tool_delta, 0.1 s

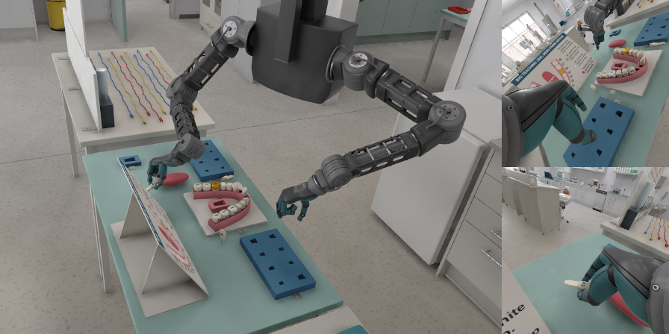R -260 1010 1364, -24 93 -27, -75 0 67, 6, tips 15 32 124, 16 61 125, 7 44 67, -10 41 59. L 207 908 1115, -1 100 0, 100 1 -8, 29, tips 15 -16 125, 15 -76 126, 7 -44 75, -10 -40 66. Base. Camera 1082, 5 55 83, 100 -9 0

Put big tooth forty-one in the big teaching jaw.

R500494493507481478494t500504499i500496499m500500500r500499500 L500500500500500500501t500500500i500500500m500500500r500501499
